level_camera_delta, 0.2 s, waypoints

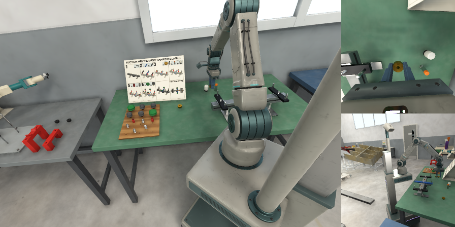R 218 535 915, 0 100 1, -10 -1 99, 27. Base. Camera 1451, -6 63 77, 100 9 0

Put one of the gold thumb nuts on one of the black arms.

R481468459499500500490
